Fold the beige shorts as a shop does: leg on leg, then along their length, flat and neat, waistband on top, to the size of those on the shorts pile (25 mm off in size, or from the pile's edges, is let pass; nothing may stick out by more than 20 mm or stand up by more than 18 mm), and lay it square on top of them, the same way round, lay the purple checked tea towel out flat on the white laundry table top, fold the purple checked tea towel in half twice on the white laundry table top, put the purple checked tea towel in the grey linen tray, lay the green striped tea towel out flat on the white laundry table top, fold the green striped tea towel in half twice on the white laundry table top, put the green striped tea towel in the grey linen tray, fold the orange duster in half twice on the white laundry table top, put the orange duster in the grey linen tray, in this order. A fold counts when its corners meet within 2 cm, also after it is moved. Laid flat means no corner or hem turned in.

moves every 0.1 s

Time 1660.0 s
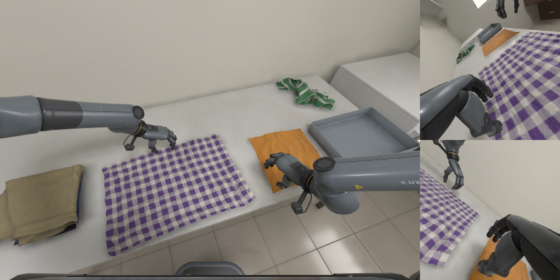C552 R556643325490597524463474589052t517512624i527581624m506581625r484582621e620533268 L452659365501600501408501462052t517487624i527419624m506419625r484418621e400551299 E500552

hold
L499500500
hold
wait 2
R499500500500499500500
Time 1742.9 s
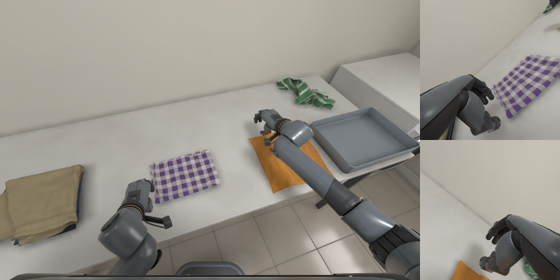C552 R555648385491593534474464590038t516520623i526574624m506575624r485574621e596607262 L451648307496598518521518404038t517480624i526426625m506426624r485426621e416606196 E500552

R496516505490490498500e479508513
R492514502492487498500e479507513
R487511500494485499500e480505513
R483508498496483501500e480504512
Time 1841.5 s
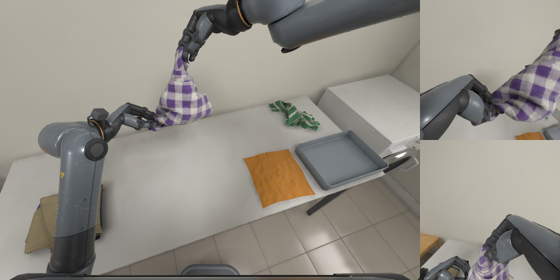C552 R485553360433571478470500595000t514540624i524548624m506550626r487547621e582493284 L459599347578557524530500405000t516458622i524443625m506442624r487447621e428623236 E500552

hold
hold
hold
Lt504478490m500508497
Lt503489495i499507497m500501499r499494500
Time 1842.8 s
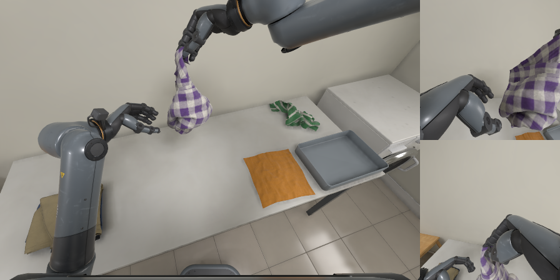C552 R485553360433571478470500595000t514540624i524548624m506550626r487547621e582493283 L459599347578558524530500405047t517485624i526422624m506422624r485422621e428623236 E500552

hold
hold
hold
hold
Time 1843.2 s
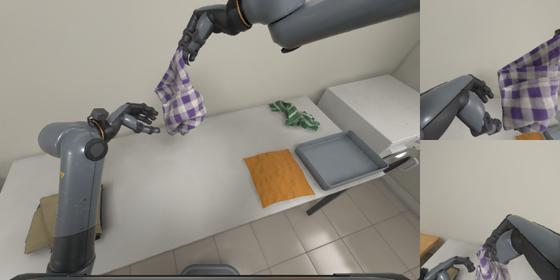C552 R485553360433571478470500595000t514540624i524548624m506550626r487547621e582493283 L459599347578558524530500405047t517485624i526422624m506422624r485421621e428623236 E500552

hold
R500498499 L497496498i500499500m500499500r500499500
R500495499 L492492497t500502500i500498500m500498500r500498500
R499491499 L488489496
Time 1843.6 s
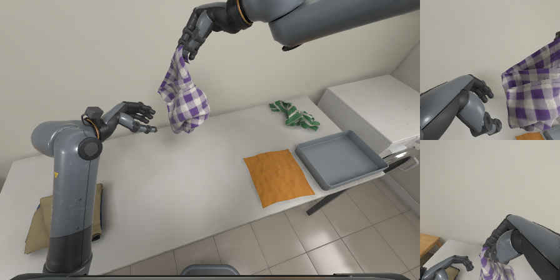C552 R485552360433571478470500595000t514540624i524548624m506550626r487547621e581492283 L457597346578558524530500405049t517486624i526421624m506420624r484420621e427623237 E500552

R499489499 L484489494t500502500i500498500m500498500r500498500
R499487499 L482492493501499498500
R500486499500500499500 L482497493501499496500
R500486498501500498500 L481500492502500495500
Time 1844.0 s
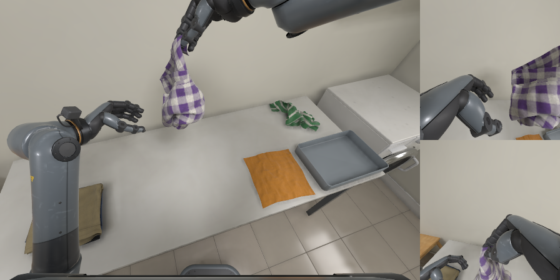C552 R485546360433572479470500595000t514540624i524548624m506550626r487547621e579489280 L449594343580554526531500405051t517487624i527420624m506419624r484419621e425622235 E500552

R501486497501500497500 L481501491502500495500
R501485497501500497500 L481502490502500495500
R500484497501500497500 L481503490502500494500
R500485496501500497500 L482505490501500494500
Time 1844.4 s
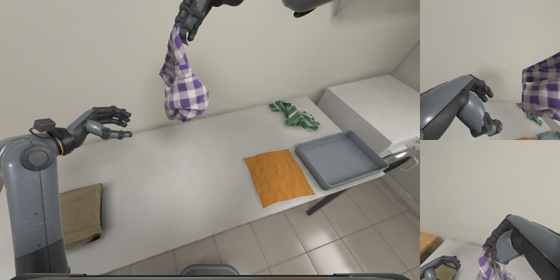C552 R485540359437575480470500595000t514540624i524548624m506550626r487547621e575484275 L440595339584546527531500405051t517487624i527419624m506419624r484419621e426622229 E500552

R501487496501500497500e497494492 L484505491501500496500
R501490497e501498496 L488504493501500497500
R501493499500500499500e500499497 L493503496501500498500e496498492
R501496500e499499498 L497502498e494498494
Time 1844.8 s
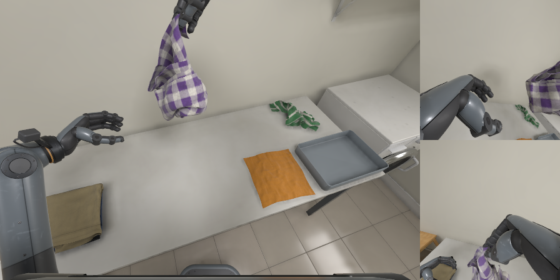C552 R485536358439577481470500595000t514540624i524548624m506550626r487547621e574482273 L436596337586542528531500405051t517487624i527419624m506419624r484419621e426621225 E500552

R501499500 Le497499498
hold
L500500500
hold
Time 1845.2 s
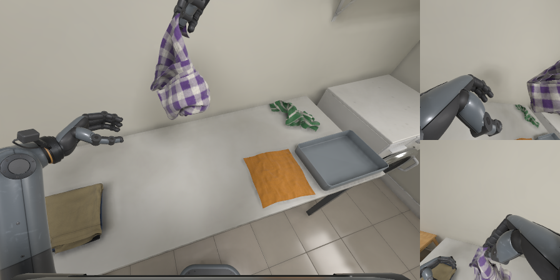C552 R486536358439577481470500595000t514540624i524548624m506550626r487547621e575482272 L436596337586542528531500405051t517487624i527419624m506419624r484419621e425621224 E500552

hold
hold
hold
hold
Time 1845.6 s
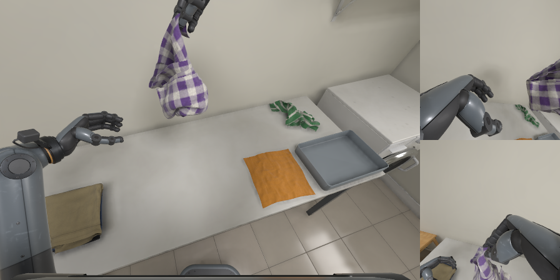C552 R485536358439577481470500595000t514540624i524548624m506550626r487547621e574482272 L436596337586542528531500405051t517487624i527419624m506419624r484419621e425621224 E500552

hold
hold
hold
hold
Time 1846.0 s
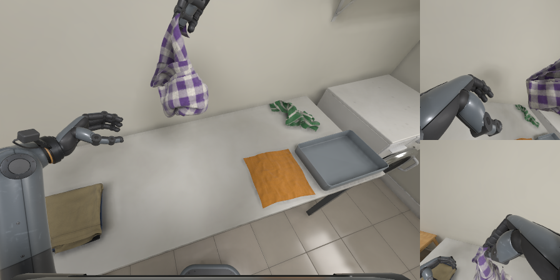C552 R486536358439577481470500595000t514540624i524548624m506550626r487547621e575482272 L436596337586542528531500405051t517487624i527419624m506419624r484419621e425621224 E500552

hold
hold
hold
hold
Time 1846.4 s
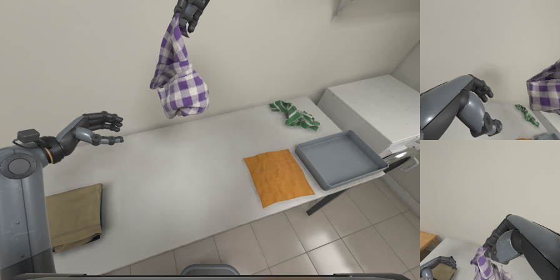C552 R486536358439577481470500595000t514540624i524548624m506550626r487547621e575482272 L436596337586542528531500405051t517487624i527419624m506419624r484419621e425621224 E500552

hold
hold
hold
hold
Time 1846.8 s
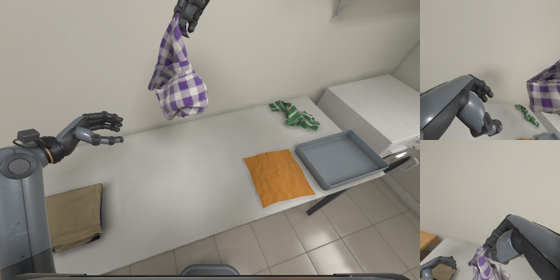C552 R485536358439577481470500595000t514540624i524548624m506550626r487547621e575482272 L436596337586542528531500405051t517487624i527419624m506419624r484419621e425621224 E500552

hold
hold
hold
hold
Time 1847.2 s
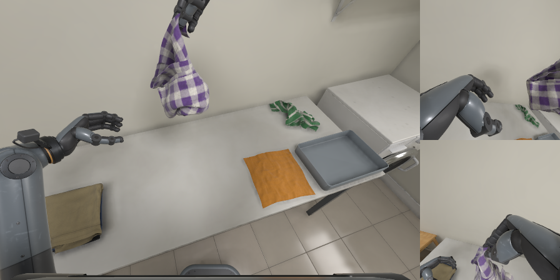C552 R485536358439577481470500595000t514540624i524548624m506550626r487547621e575482272 L436596337586542528531500405051t517487624i527419624m506419624r484419621e425621224 E500552

hold
hold
hold
hold
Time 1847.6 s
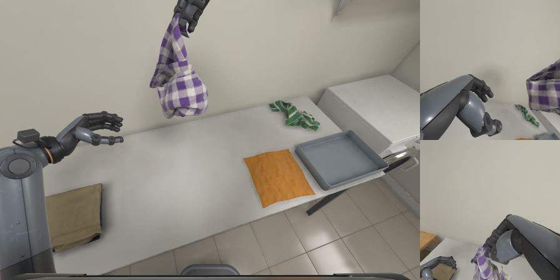C552 R485536358439577481470500595000t514540624i524548624m506550626r487547621e575482272 L436596337586542528531500405051t517487624i527419624m506419624r484419621e425621224 E500552

hold
hold
hold
hold
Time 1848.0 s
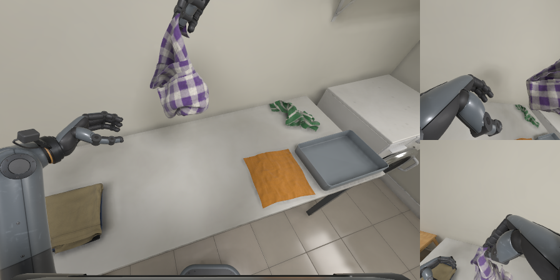C552 R485536358439577481470500595000t514540624i524548624m506550626r487547621e575482272 L436596337586542528531500405051t517487624i527419624m506419624r484419621e425621224 E500552

hold
hold
hold
hold
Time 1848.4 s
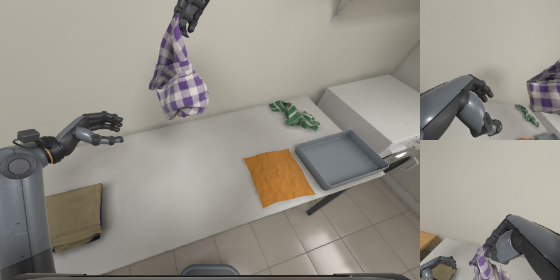C552 R485536358439577481470500595000t514540624i524548624m506550626r487547621e575482272 L436596337586542528531500405051t517487624i527419624m506419624r484419621e425621224 E500552

hold
hold
hold
hold
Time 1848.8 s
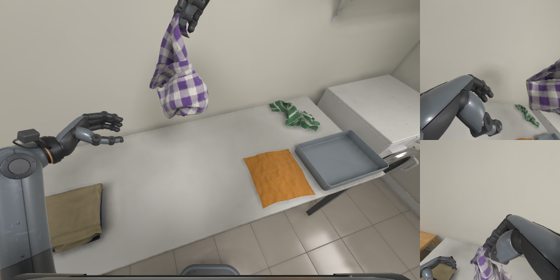C552 R485536358439577481470500595000t514540624i524548624m506550626r487547621e575482272 L436596337586542528531500405051t517487624i527419624m506419624r484419621e425621224 E500552

hold
hold
hold
hold
hold
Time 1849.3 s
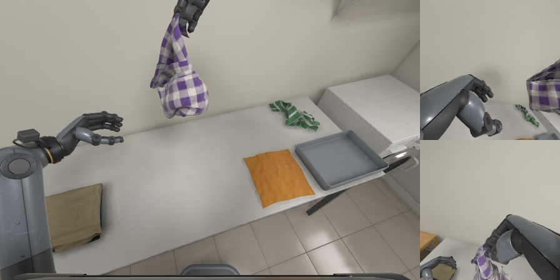C552 R485536358439577481470500595000t514540624i524548624m506550626r487547621e575482272 L436596337586542528531500405051t517487624i527419624m506419624r484419621e425621224 E500552

R500548500
R500581500
R501520502
R502446503
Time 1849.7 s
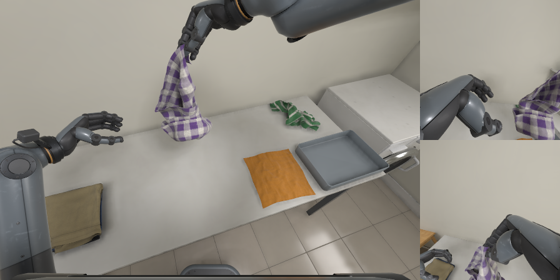C552 R485548358438576481470500595000t514540624i524548624m506550626r487547621e578488278 L435596336586543528531500405051t517487624i527419624m506419624r484419621e424621222 E500552

R499481497
R496550492
R499524497
R503449505
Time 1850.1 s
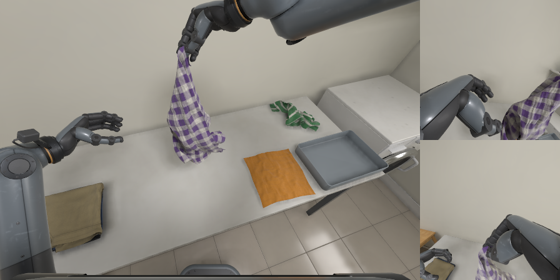C552 R485552358439577481470500595000t514540624i524548624m506550626r487547621e580489281 L436596337586542528531500405051t517487624i527419624m506419624r484419621e426621225 E500552

R503437503e482474472
R499468496
hold
hold
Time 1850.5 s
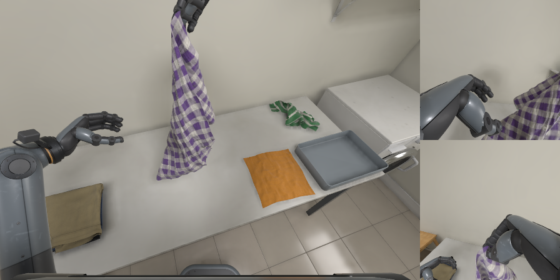C552 R485536358439577481470500595000t514540624i524548624m506550626r487547621e575482273 L436596337586542528531500405051t517487624i527419624m506419624r484419621e425621225 E500552

hold
hold
hold
hold
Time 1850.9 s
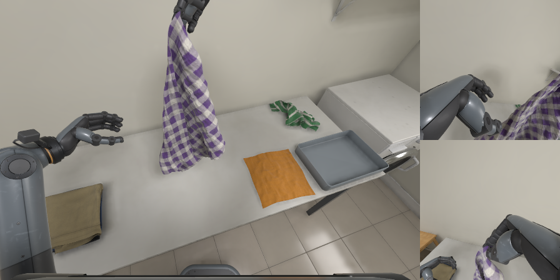C552 R485536358439576481470500595000t514540624i524548624m506550626r487547621e574482272 L436596337586543528531500405051t517487624i527419624m506419624r484419621e425621223 E500552

hold
hold
hold
R500499500
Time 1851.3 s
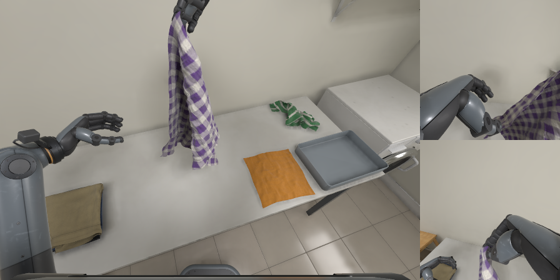C552 R485536358439577481470500595000t514540624i524548624m506550626r487547621e575482273 L436596337586542528531500405051t517487624i527419624m506419624r484419621e425621224 E500552

hold
hold
hold
hold
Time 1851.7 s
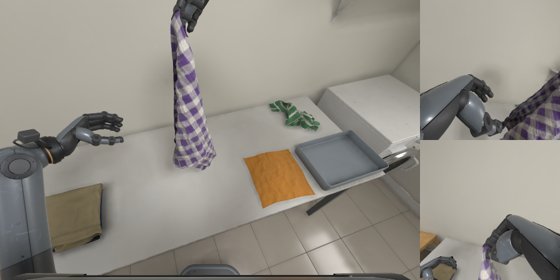C552 R485536357439577481470500595000t514540624i524548624m506550626r487547621e574482272 L436596337586542528531500405051t517487624i527419624m506419624r484419621e425621224 E500552

R500500499
hold
hold
hold
